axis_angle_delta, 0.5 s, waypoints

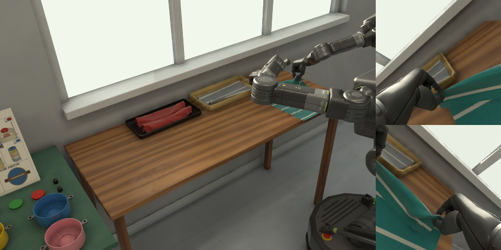R 599 -91 54, 11 0 -99, 99 0 11, 0, tips 16 39 123, 16 55 124, 7 46 63, -10 43 56, -22 42 51. L 642 153 55, 12 1 -99, -99 0 -12, 0, tips 16 -38 123, 17 -53 124, 7 -45 63, -10 -43 56, -22 -42 51. Base. Camera -550 1330 937, 71 -44 -55, -56 -83 -6

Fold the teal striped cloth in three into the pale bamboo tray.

right position: 0.3 0.0 -0.3; rotation: 0.21 -0.90 -0.37 0.1; thumb: 0.0 0.6 -0.2; index: 0.1 -0.6 -0.2; middle: 0.0 0.0 0.0; ring: 0.0 0.0 0.0; little: 0.0 0.0 0.1
left position: 0.3 0.0 -0.4; rotation: -0.02 -0.92 0.38 0.2; thumb: 0.0 -0.6 -0.2; index: 0.1 0.6 -0.2; middle: 0.0 0.1 0.1; ring: 0.0 0.0 0.0; little: 0.1 0.1 0.1
base: 0.0 0.0 0.0
